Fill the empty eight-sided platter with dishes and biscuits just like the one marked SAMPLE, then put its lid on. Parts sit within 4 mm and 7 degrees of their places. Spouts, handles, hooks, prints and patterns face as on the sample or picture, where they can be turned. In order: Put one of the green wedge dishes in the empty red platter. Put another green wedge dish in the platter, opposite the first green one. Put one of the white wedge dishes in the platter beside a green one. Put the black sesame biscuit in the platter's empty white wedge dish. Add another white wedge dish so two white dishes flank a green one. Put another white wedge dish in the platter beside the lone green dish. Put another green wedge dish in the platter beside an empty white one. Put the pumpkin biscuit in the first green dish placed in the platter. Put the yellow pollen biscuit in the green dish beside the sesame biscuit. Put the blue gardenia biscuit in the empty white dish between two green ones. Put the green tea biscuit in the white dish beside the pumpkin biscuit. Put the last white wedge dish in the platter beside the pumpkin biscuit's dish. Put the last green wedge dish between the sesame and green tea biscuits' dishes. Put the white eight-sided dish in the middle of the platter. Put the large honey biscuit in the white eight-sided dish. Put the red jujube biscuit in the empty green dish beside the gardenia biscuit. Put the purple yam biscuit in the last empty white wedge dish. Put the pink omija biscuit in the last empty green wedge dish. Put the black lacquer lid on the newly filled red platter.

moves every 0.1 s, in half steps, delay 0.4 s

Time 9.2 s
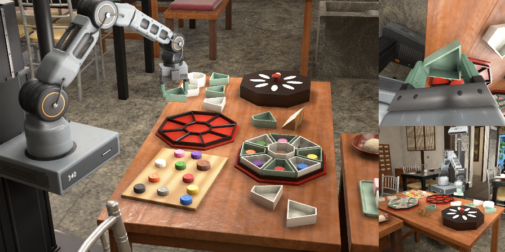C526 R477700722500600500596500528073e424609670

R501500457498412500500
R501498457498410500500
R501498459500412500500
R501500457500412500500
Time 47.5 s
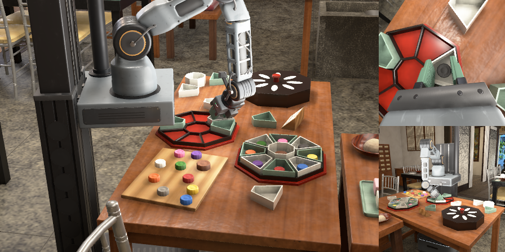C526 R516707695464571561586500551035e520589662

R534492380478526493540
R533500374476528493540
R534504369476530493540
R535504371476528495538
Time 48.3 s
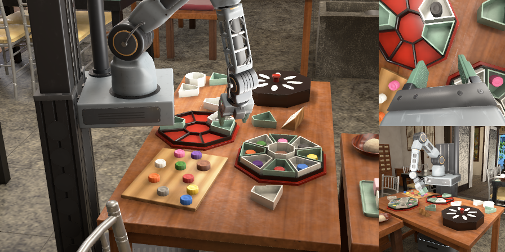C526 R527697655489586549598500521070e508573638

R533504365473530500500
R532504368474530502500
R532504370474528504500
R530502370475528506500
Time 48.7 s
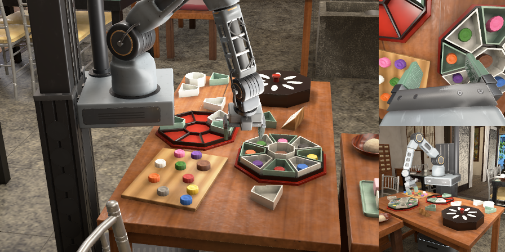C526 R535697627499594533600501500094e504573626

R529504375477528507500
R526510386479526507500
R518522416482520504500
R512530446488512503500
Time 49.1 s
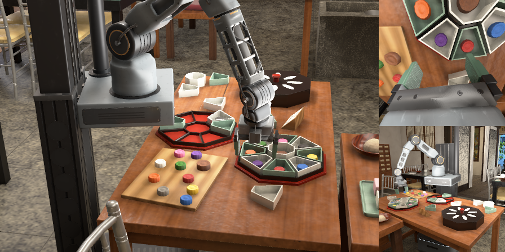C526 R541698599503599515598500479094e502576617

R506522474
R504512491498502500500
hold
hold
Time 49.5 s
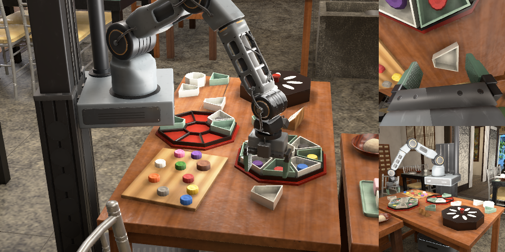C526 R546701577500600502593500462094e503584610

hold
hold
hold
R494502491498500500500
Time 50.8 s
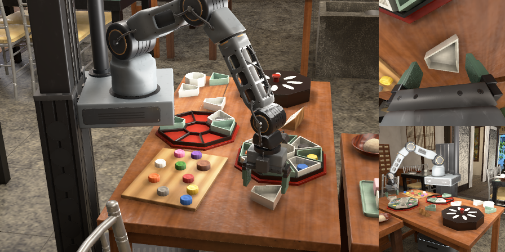C526 R544709572500600500592500460094e504591605

R500502500
hold
hold
hold
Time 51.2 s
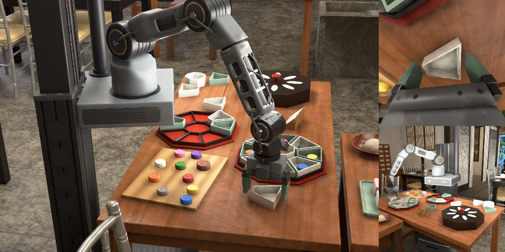C526 R544714572500600499592500460094e506595604

hold
hold
R500492500502500500493
R498478502502500500504
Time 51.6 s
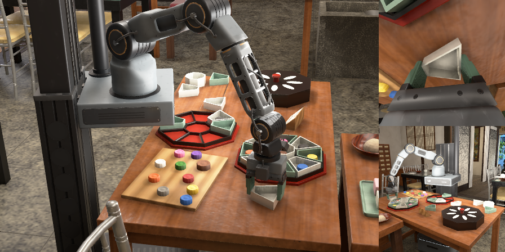C526 R544714572500600499592500460073e506595604

R495452513500502500500
R489432531500506500500
R477430563500512500500
R465446590500518500500
R459470608500520502500
R457490618502522502500
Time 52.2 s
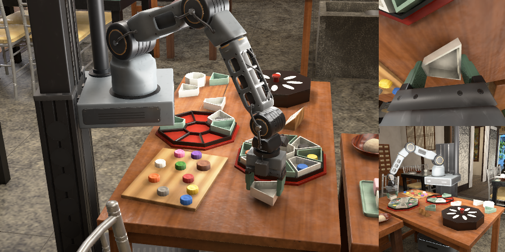C526 R544709573500600500592500460073e505591606

R456498623502524500500
R455500621502524500500
R455500619502522500500
R455500621502524500500
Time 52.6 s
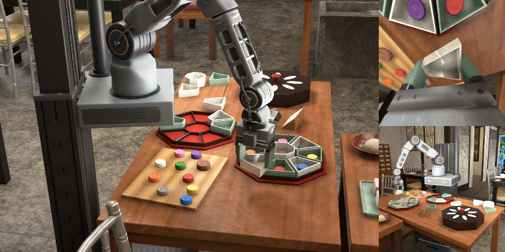C526 R537697590500600499586500449073e500575616

R454500623502524500500
R454502623502524500500
R456500623502524500500
R457502618500522502500
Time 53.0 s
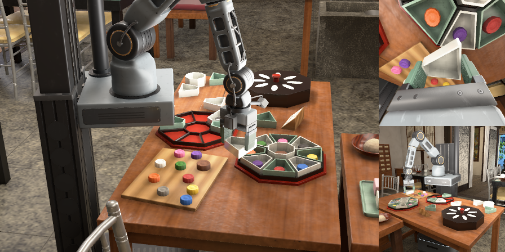C526 R527697616500600500576500435073e499567629

R461508607500520502500
R469514589502518500500
R482516555500512500500
R494516528
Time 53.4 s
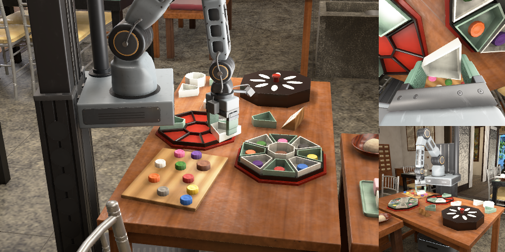C526 R517696643500600500563500422073e499563645

R501516512502502500500
R499510506
hold
hold
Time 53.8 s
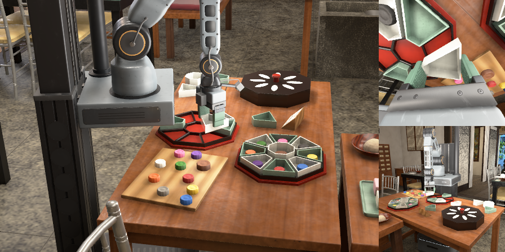C526 R509699661500600500553500415073e501565659

R500500500
hold
hold
hold
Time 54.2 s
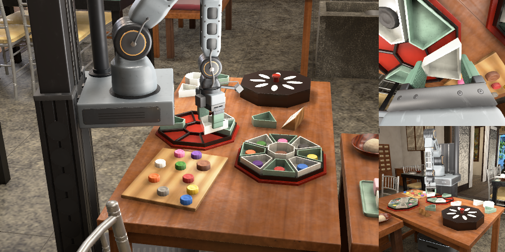C526 R509701663500600500552500414073e502567661

R502504500
R504510501
R504520499500500502500
R502530500
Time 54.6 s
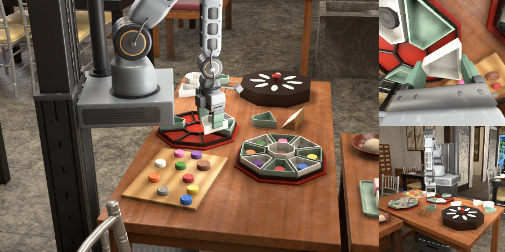C526 R509701663500600500552500415073e503567661

R502536500
R500536502500500500510
R500526500
R500514500
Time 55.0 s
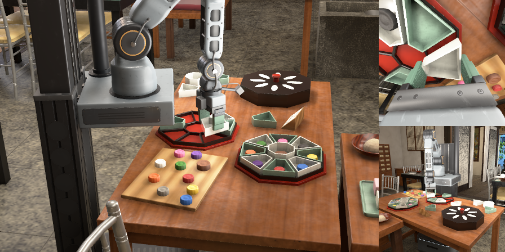C526 R510704663500600500552500415073e505569661

hold
hold
hold
hold
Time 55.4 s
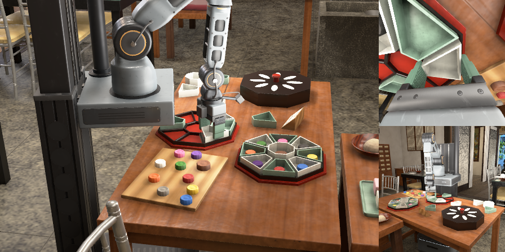C526 R510711663499600500552501415073e511576662

hold
R500490500
R498476500
R498452498
R500436498
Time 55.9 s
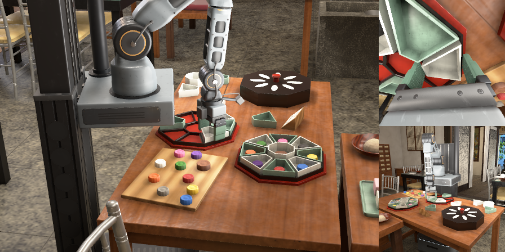C526 R510712663499600500552501415083e512577662

R502444498
R498466500500500500500
R500484502
hold
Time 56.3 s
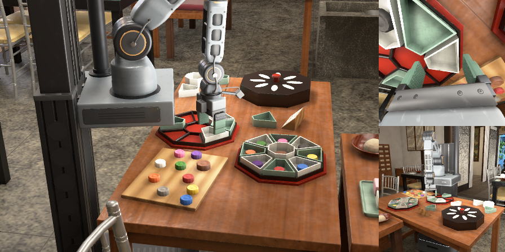C526 R510704663500600500552500415083e507571662

hold
hold
B499500502
B494500508
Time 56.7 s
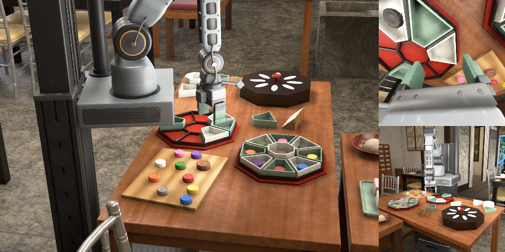C526 R510697663500600500552500414083e499563660

B483500519
B470499534
R496498501 B459498547
B450497556
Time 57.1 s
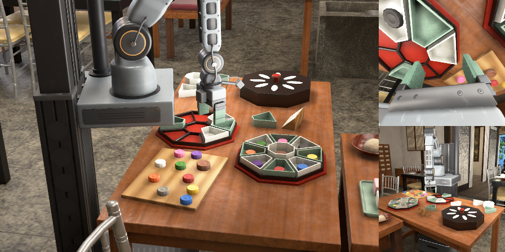C526 R510698663500600500552500415083e499563660

B442497562
B439496566
R500500500 B437496569
B436496570
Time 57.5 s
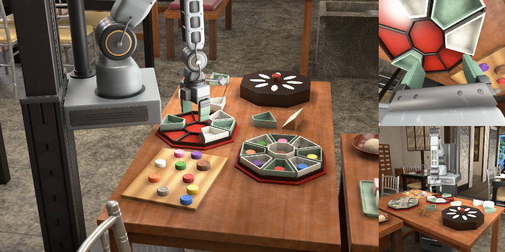C526 R494698670500600500561500421083e486563665

B440496565
B445497560
B452497552
B463498540
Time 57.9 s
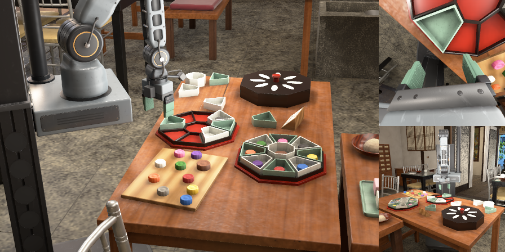C526 R462698678500600500576500435083e456563672

B473499528
B486499513
R502500500 B498499507
B509499513
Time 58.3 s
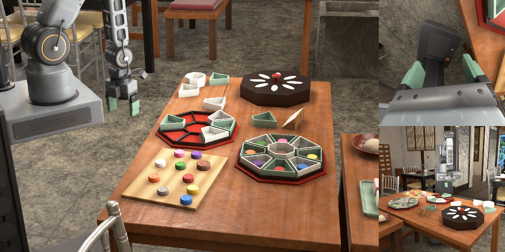C526 R433697679500600500587500450083e428564672

B518500527
B526500543
B533501554
B541502563
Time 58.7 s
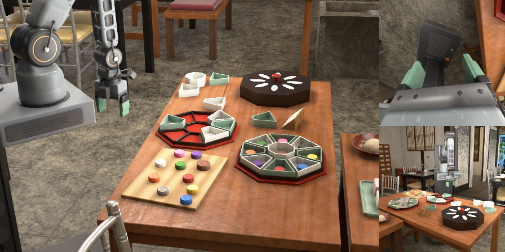C526 R428697679500600500588500453083e419563671

B546503571
B550503575
R498500500 B553504579
B553504580
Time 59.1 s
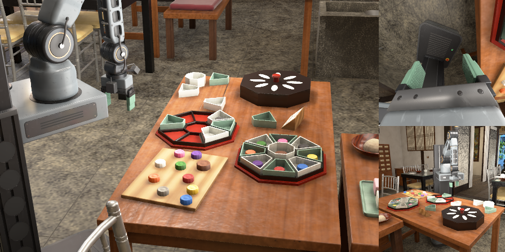C526 R432697692500600500593500464083e424563681

B551504577
B550504573
B545504566
B541503559
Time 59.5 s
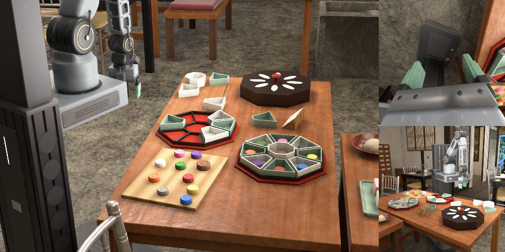C526 R434698719500600500599500486083e428563705

B534503548
B525502534
B516502521
R502500498 B508501508
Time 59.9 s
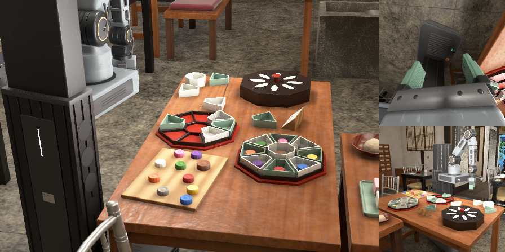C526 R429698743500600500600500507083e427563729

hold
hold
hold
hold
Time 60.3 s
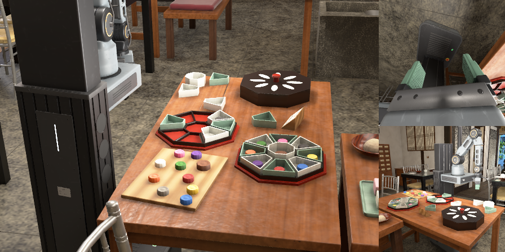C526 R426698754500600500599500517083e425563742

R502490502 B500500500
R507480503
R524480505500504500500
R546486512500508500511
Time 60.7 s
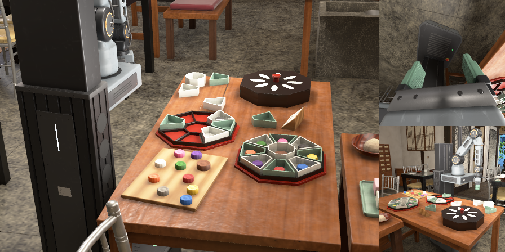C526 R427698754500600500599500516083e425564743

R579494523500510500500
R604498532500514500500
R619500535500516498500
R623500536500516498500
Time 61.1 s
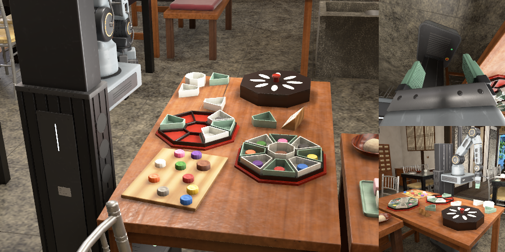C526 R430694755500600500599500514083e426561739

R625500535500516498500
R623502536500518498500
R621512536500518498500
R614524534500516500500
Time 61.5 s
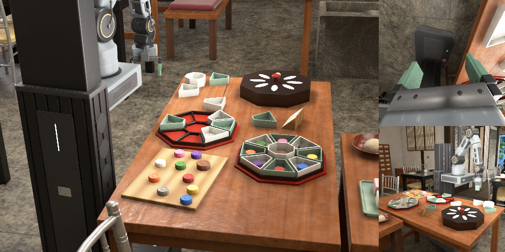C526 R453694762500600500600500504094e438563737

R590536527500512500500
R559540517500508498500
R531530509
R512516506
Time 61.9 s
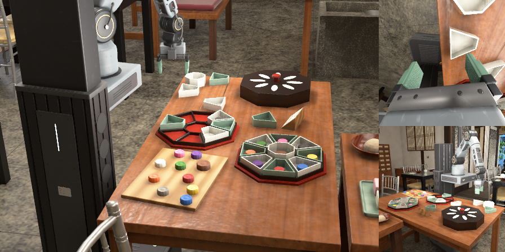C526 R479695770500600500600500491094e451570738

hold
hold
hold
hold
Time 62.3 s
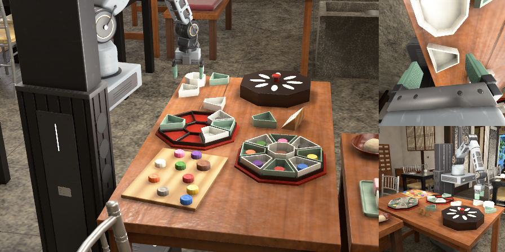C526 R490702773500600499599500486094e460579741

hold
R502502489
R501506479502502500500
R503514477
R502524481
R499532488
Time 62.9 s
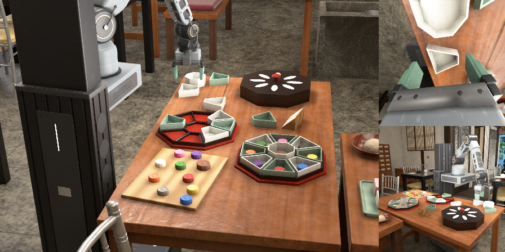C526 R490703773500600500599500486094e460580741

R499534496
R500530500
R500526500500500500474
R500518500
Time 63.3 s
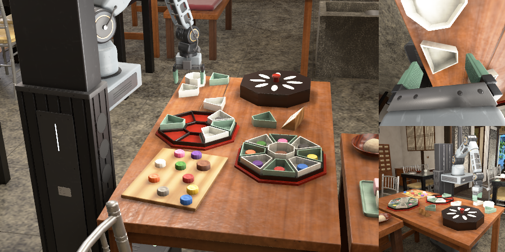C526 R491707769500600501599500485094e462581740

R500510500
hold
hold
hold
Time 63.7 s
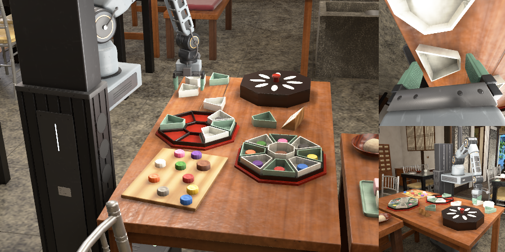C526 R491713768500600500599500485094e464586742

hold
hold
R500500500500500500493
R500500500500500500504
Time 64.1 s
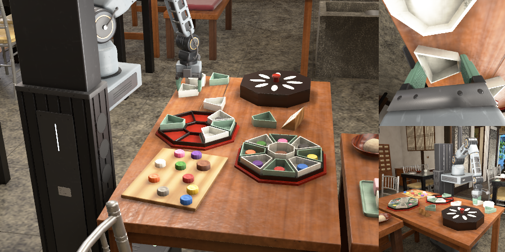C526 R491714768500600500599500485073e465587742

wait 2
R500490500
R500478498500502500500
R499452486500506500500
R498434466500512500500
R499436433500524500500
R497454404498534500500
R496476384498542502500
R494492374498546502500
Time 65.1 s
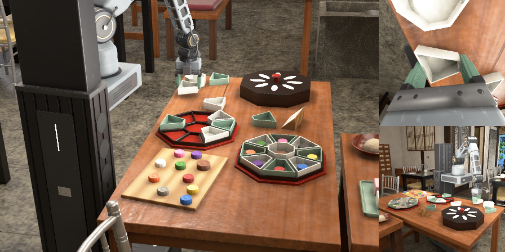C526 R491708767500600500599500483073e463582740

R493498370500548500500
R493500370498546498500
R495500370498546500500
R497502376498546500500
